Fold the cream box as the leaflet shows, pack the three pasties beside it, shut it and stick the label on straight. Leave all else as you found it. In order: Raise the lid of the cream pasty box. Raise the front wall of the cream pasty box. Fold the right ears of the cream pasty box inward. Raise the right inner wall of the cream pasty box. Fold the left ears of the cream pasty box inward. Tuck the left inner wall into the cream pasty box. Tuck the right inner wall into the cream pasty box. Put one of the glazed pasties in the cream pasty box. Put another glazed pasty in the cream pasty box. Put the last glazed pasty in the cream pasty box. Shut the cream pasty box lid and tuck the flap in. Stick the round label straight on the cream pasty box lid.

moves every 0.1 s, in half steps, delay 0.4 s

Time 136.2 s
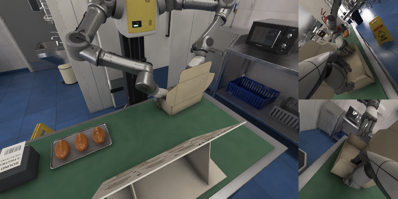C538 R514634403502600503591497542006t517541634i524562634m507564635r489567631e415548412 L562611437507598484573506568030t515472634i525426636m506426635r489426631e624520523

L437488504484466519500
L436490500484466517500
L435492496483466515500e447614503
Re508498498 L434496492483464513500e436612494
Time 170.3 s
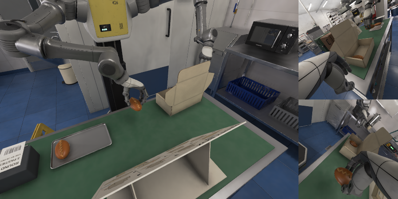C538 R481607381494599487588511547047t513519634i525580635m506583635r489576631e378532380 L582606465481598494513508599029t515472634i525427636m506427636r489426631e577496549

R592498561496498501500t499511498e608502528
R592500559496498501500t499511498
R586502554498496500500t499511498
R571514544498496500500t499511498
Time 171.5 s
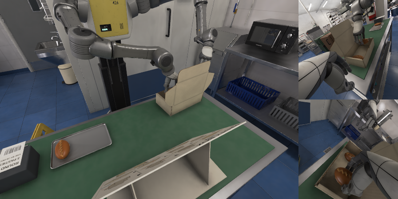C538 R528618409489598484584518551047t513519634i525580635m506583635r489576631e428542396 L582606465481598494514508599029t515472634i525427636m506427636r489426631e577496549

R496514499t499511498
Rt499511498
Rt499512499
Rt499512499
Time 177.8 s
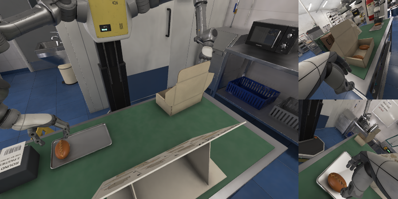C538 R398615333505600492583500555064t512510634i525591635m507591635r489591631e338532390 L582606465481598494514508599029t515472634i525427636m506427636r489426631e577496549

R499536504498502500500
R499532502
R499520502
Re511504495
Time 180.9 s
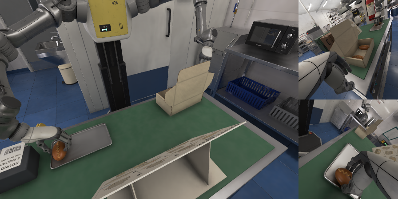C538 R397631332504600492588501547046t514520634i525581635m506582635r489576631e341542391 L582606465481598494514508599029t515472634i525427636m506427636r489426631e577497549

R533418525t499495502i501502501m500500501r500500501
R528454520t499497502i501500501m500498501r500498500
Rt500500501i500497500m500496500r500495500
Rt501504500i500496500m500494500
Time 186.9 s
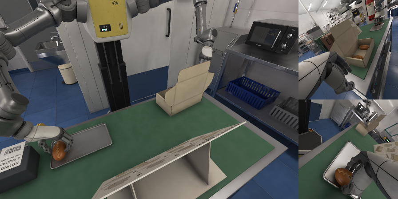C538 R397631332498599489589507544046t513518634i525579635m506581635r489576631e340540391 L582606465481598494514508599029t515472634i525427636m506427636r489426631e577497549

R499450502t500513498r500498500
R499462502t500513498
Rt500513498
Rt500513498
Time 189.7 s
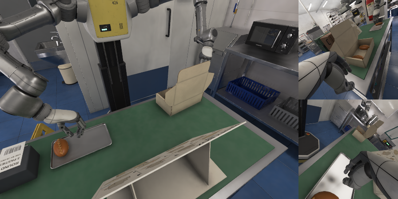C538 R413620343499599489588506547015t516535634i525566635m506566635r489565631e337533391 L582606465481598494514508599029t515472634i525427636m506427636r489426631e577496549

R475504492502498500500t498489499i500511500m500511500r500512500
R475504492501496498500t498490500i500510500m500509500r500510500
R475504492m500506500
R475504492
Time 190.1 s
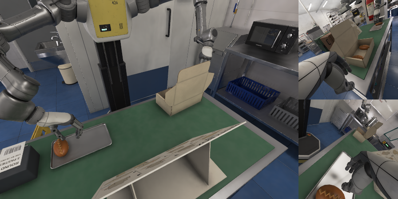C538 R408621341501600490588503548043t514521635i525580635m506581635r489580631e336534392 L582606465481598494514508599029t515472634i525427636m506427636r489426631e577496549

R475504492502498500500t500499500
R475504492
R475504492501498498500
R475504492
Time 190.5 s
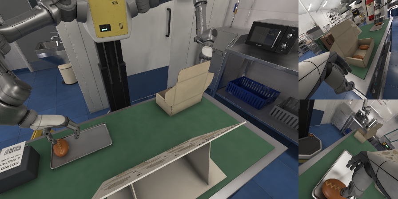C538 R404622339503600491587502550068t512509634i525593635m506593635r489593631e336536392 L582606465481598494514508599029t515472634i525427636m506427636r489426631e577496549

R480504495500498498500e507502496
R489502499500498500500
R496498499
hold
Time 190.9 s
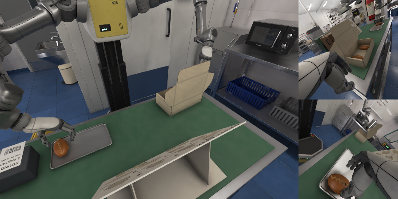C538 R399623337504600492586501551070t512508634i525594635m506594635r489594631e336537393 L582606465481598494514508599029t515472634i525427636m506427636r489426631e577496549

R499498502
R499508502
R498524500
R502536501
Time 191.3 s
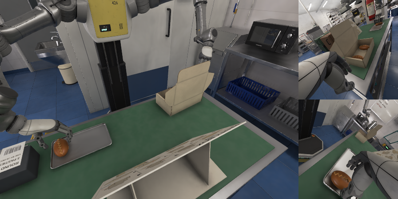C538 R396624336505600493586500552070t512508634i525594635m506594635r489594631e336537392 L582606465481598494513508599029t515472634i525427636m506427636r489426631e577497549

R505534503
R510526508
R513512511
R516506514
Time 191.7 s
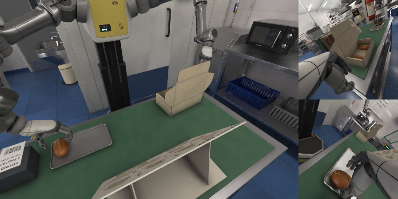C538 R396626336505600493586500552070t512508634i525594635m506594635r489594631e337538392 L582606465481598494514508599029t515472634i525427636m506427636r489426631e577497549

R518504514
R516506513t501505500
R511504510t501509500
R506504507t502512500
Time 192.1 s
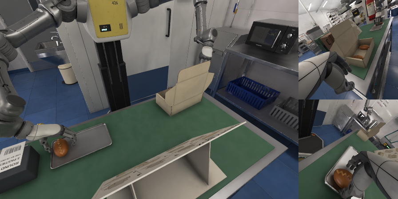C538 R398632336504600493586500552071t511506634i525594635m506594635r489594631e339542392 L582606465481598494514508599029t515472634i525427636m506427636r489426631e577497549

Rt502513500
Rt502515500
R503506505t502515500
R503508505t503516500
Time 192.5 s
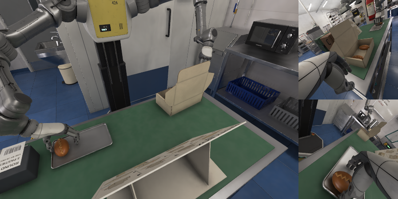C538 R401632338504600492586501551078t510500633i525594635m506594635r489594631e339542392 L582606465481598494514508599029t515472634i525427636m506427636r489426631e577497549

R505512505t503517500
R506514507t503517500
R500500500500500500500t503518500
R498498500t503520500
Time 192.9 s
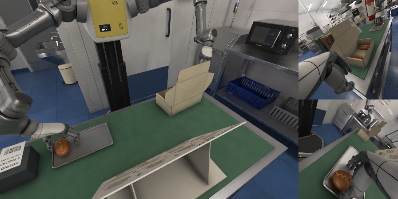C538 R401632338503600491586502551076t511502633i525594635m506594635r489594631e339542392 L582606465481598494514508599029t515472634i525427636m506427636r489426631e577497549

Rt503518499
Rt502511499
hold
Rt501507500
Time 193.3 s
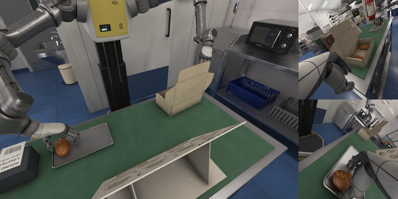C538 R400632338502600490586504551072t511505634i525594635m506594635r489594631e339542392 L582606465481598494514508599029t515472634i525427636m506427636r489426631e577497549

Rt500502500
Rt498491501
Rt498489501
Rt498490500
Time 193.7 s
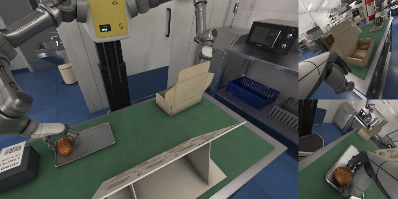C538 R400632337502600490586503551061t513517633i525594635m506594635r489594631e339541392 L582606465481598494514508599029t515472634i525427636m506427636r489426631e577497549

Rt499492500
Rt499493500
Rt499493500
R498500500t499493500
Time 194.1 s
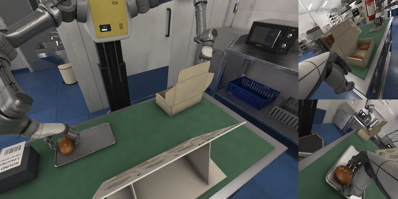C538 R401632338503600491586502551063t513515634i525594635m506594635r489594631e339542392 L582606465481598494513508599029t515472634i525427636m506427636r489426631e577497549

hold
Rt499495500i500499500
R499500502501500498500t500501500i499498500m500499500r500499500
R501498506503500497500t500511499i499494500m500497499
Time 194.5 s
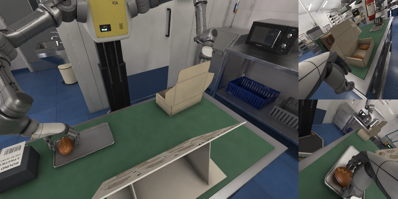C538 R401632338503600491586502551067t512510634i525594635m506594635r489594631e339542392 L582606465481598494513508599029t515472634i525427636m506427636r489426631e577496549

R502498510503498495500t501522498i499489500m500494500
R504498509t502526496i499486499m500492499
R506500509501500498500t498491500i501505500m500502500
R506502507t498485500i501506500m500504500
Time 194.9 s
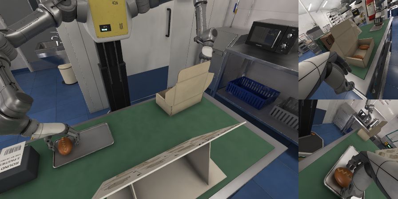C538 R401632338503600491586502551069t512509634i525593635m506594635r489594631e339542392 L582606465481598494514508599029t515472634i525427636m506427636r489426631e577497549

R505506505t497483500i501507500
R503506503t499493500i500502500
R501506504t500501500
R499506502
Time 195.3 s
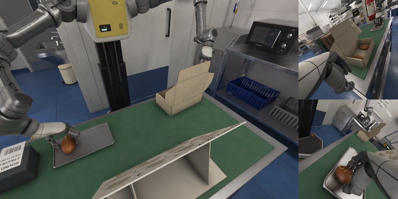C538 R402632339505600493586499552051t514521633i524587635m506589635r489593631e339543393 L582606465481598494514508599029t515472634i525427636m506427636r489426631e577497549

R499510502
R498498500i500499500
Rt500502500
hold
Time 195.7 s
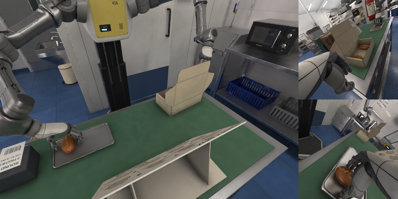C538 R403633340506600493586499552070t511507634i525593635m507593635r489593631e340544393 L582606465481598494514508599029t515472634i525427636m506427636r489426631e577496549

hold
hold
hold
R497500503t500502500i500498500m500499500r500499500
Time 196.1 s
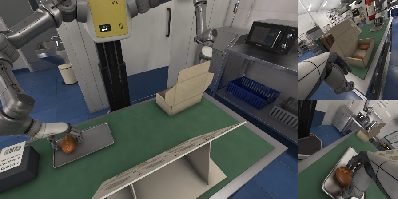C538 R403633340506600493586498552067t512509634i525592635m507593635r489593631e340544393 L582606465481598494513508599029t515472634i525427636m506427636r489426631e577497549

Rt501505500i500495500m500495500r500495500
Rt501505500
R498498500t501505500i500495500m500495500r500495500
Rt501504500i500495500m500495500r500495500
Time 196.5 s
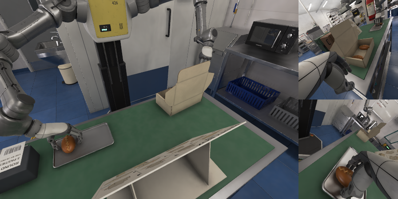C538 R403633340506600493586499552067t512510634i525592635m507593635r489593631e340544393 L582606465481598494514508599029t515472634i525427636m506427636r489426631e577497549

Rt501504500i500495500m500495500r500495500
Rt500499500i500495500m500501500r500495500
Ri500495500m500501500r500495500
Rt500501500i499500500m500499500
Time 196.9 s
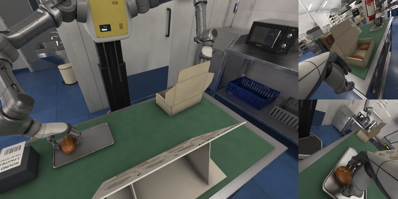C538 R403633340506600493586499551056t513515634i525587635m506587635r489588631e339544393 L582606465481598494514508599029t515472634i525427636m506427636r489426631e577497549

Rt500506500i500499500
Rt501511499i500497499m500497499
R499500502t501513499i500494499m500497499r500498500
Rt500511499m500496499
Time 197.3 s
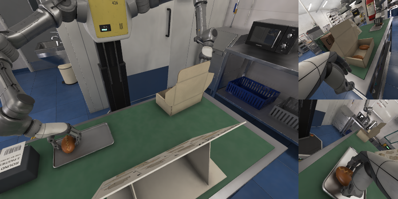C538 R403633340506600493586499552055t513514634i525583635m507587635r489581631e340544393 L582606465481598494514508599029t515472634i525427636m506427636r489426631e577497549

Rt500512499i499493500m500495500r500497499
Rt500511499
Rt500511499m500496500
Rt500511499
R498498500t500511499i500494499
R499486502t500511499r500499500
R500470502t500511498
R510452508t500511498
R523444517t500511498
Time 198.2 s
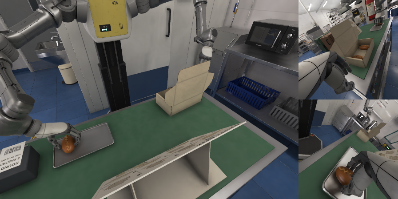C538 R403633340506600493586499552050t513517634i525582636m507584636r489580631e339544393 L582606465481598494514508599029t515472634i525427636m506427636r489426631e577497549

R542448528t500511499m500497499
R563460537t500511499e508478490
R580474548500500502500t500511499
R594482552t500511498
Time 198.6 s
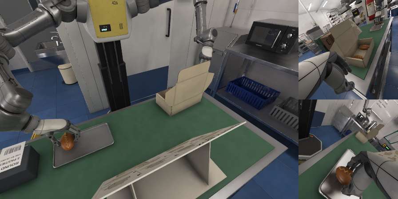C538 R404627341505600493586499551050t513517634i525582635m507584636r489580631e337541393 L582606465481598494514508599029t515472634i525427636m506427636r489426631e577497549

R597486558498498500500t500511498
R597486558498498500500t500511498e543502481
R597488558t500511499e548502479
R599488557t500511499e555506480
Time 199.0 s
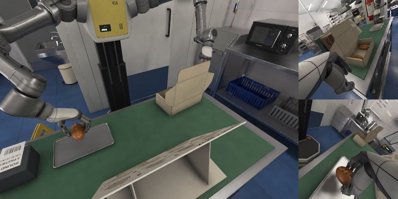C538 R418620348504600493586500551050t513517634i525582635m507584635r489580631e337535392 L582606465481598494513508599029t515472634i525427636m506427636r489426631e577497549

R599488557498500500500t500511499
R597486558t500511499
R597486558t499511499
R597486556498498500500t499511499
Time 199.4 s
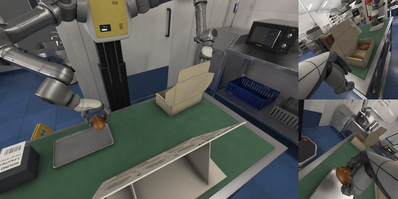C538 R438618360503600492585501552050t513517634i525582635m507584635r489580631e345535388 L582606465481598494514508599029t515472634i525427636m506427636r489426631e577496549

R597486556t499511498e579510486
R595484556t499511498e581506487
R595482556t499511498e582506491
R595480556t499511499
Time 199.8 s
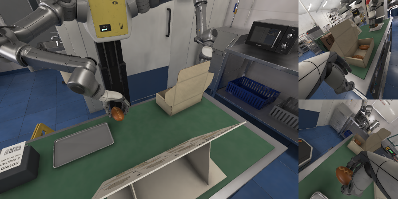C538 R459615371502600492585503552050t513517634i525582635m507584635r489580631e356537385 L582606465481598494514508599029t515472634i525427636m506427636r489426631e577496549

R595476556t499511499
R593476557t499511499
R593478557t499511498
R595484556t499511498
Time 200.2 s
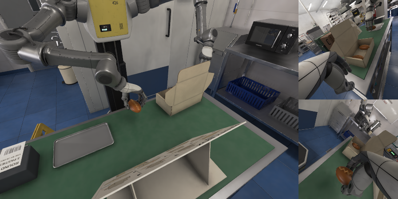C538 R479613382501600491585504553050t513517634i525582635m507584635r489580631e372539382 L582606465481598494514508599029t515472634i525427636m506427636r489426631e577496549

R593490559t499511498e601504517
R593494559t499511499i499494499
R593494559498500499500t499511499
R594496561t499511499
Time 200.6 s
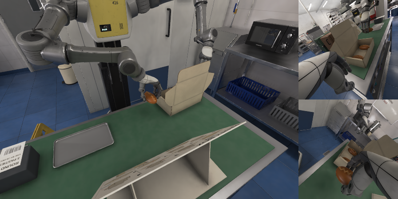C538 R499608393501600491585503553050t513517634i525582635m507584635r489580631e390540383 L582606465481598494514508599029t515472634i525427636m506427636r489426631e577496549

R592498561t499511498
R592500559t499511498
R579510550t499511498
R561522538t499511499
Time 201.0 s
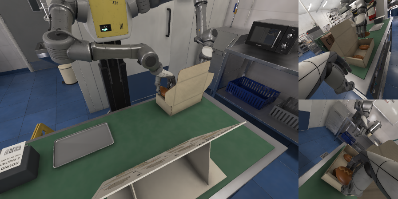C538 R519608405501600491585504553050t513517634i525582635m507584635r489580631e410541387 L582606465481598494514508599029t515472634i525427636m506427636r489426631e577496549

R538542521t499511499e547520540
R518556508t499511499
R506564499t499511498
R499564496t499511498
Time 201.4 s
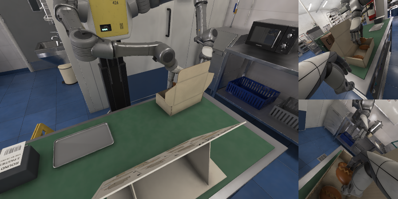C538 R537609416501600491585504553050t513517634i525582635m507584635r489580631e429543396 L582606465481598494514508599029t515472634i525427636m506427636r489426631e577496549

R497556497t499511498
R498544499t498511499
R498536499t498511499
R498532499t498511499
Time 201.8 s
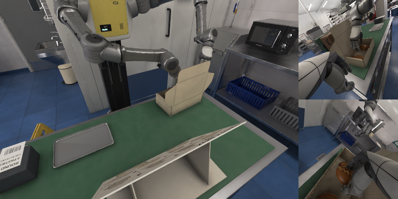C538 R542621418501600491585504553050t513517634i525582635m507584635r489580631e435548403 L582606465481598494514508599029t515472634i525427636m506427636r489426631e577496549

R496522499t498512498
R496510501t498512498
Rt498512498
Rt498511498
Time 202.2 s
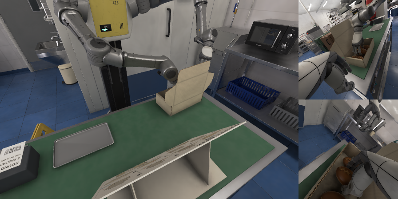C538 R542630417502600491585504553050t513517634i525582635m507584635r489580631e437554407 L582606465481598494513508599029t515472634i525427636m506427636r489426631e577496549

Rt498511498
Rt498511498
Rt498511498
R496496501t498511498
Rt498511499
Rt498511499
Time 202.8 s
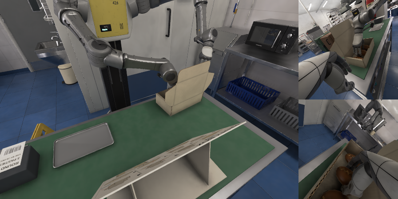C538 R542633417502600491585504553050t513517634i525582635m507584635r489580631e437556409 L582606465481598494514508599029t515472634i525427636m506427636r489426631e577496549

Rt498511499
Rt498512498
Rt499506500i500497500m500498500
Rt500501500i500499500m500499500r500499500
Rt500499500i500501500m500501500r500501500
hold
Rt500500499i500501500m500502500r500502500
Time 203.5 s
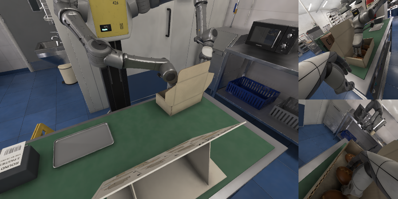C538 R542633417502600491585504553050t513517634i525582635m507584635r489580631e437556408 L582606465481598494514508599029t515472634i525427636m506427636r489426631e577496549

Rt500499500i500501500r500502500
Rt499496500i500503500m500505500r500504500
hold
Rm500505500
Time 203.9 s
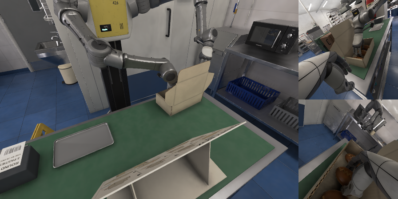C538 R542633417502600491585504553053t513515634i525583636m507585635r489581631e437555408 L582606465481598494514508599029t515472634i525427636m506427636r489426631e577496549

R497498503t500499500m500505500
hold
hold
hold
R494462501t501504500i500497500m500498500r500497500
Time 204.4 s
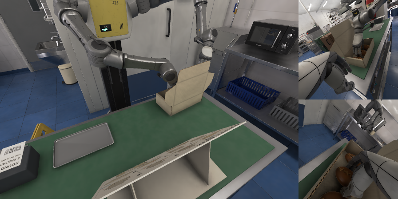C538 R542633417502600491585504553059t512512634i525586635m507588635r489585631e437555408 L582606465481598494514508599029t515472634i525427636m506427636r489426631e577496549

R492428502501500498500t501508500i500493500m500494500r500494500e488464470
R490408501t502511500i500490500m500489500r500491500e482452463
R486414502503500495500t502511500i500489500m500488500r500495500e481458466 L493490498
R474424496507500494500t502510500i500495500m500489500r500495500 L477464481496492501500
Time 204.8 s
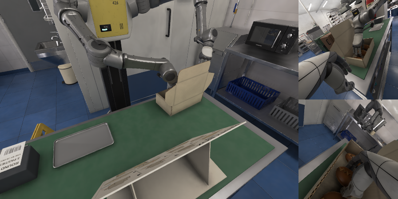C538 R542633417502600491585504553060t512512634i525586635m507589635r489585631e437556408 L582606465481598494514508599029t515472634i525427636m506427636r489426631e577496549

R457442486510498491500t500502500i500496500m500495500r500496500 L459434461494484501500
R431466474513498486500t500502500m500497500 L446416452492480502500
R409486466518498481500t500499500 L443410448490480501500
R397498460519498479500t501509498i499494498m500497499 L443412448490480501500
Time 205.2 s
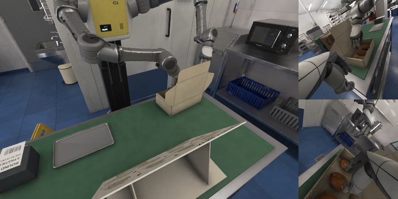C538 R541615417505600492585500553036t514524634i525574636m507577635r489576631e433548401 L582605464481598494513509599029t515472634i525427636m506427636r489426631e577496549

R395504461521498478500t500500501i500500499m500499500 L445414448490480502500
R395506461521498478500t500499500i500501500 L451418446490478502500
R402506463520498480500t500508498i500496499m500497499 L454424442490478502500
R436502475513500486500t500501500i500501501m500501500e432516499 L455434431490478501500
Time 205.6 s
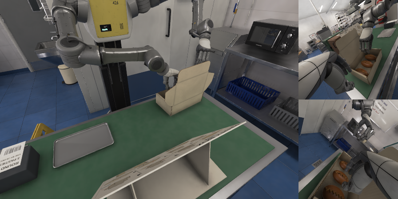C538 R527609412515599501584486553030t515527634i525572636m507573635r489573631e416548392 L572589454482597486499514599029t515472634i525427636m506427636r489426631e575492555

R473502490 L459444420490476501500
L465456410490474501500e522518424
L467464403490474502500e522520408
L468464399492474500500
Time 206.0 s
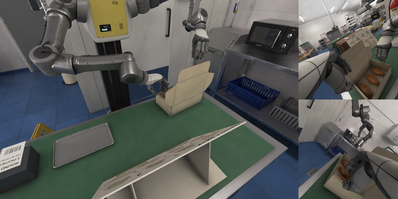C538 R508610405530594514579467551021t516533633i525568634m507570635r489573631e390555388 L562572442483596477484520597029t515472634i525427636m506427636r489426631e574493558

L464466400492474500500
L464464400489474499500
L466468408491474498500
L478478439494482500500
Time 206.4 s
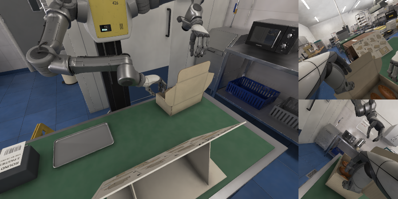C538 R507610404531594515579466550027t515530634i525572636m507572635r489573631e387556388 L556564422487594469466525591029t515472634i525427636m506427636r489426631e578496545

hold
hold
R497496505
hold
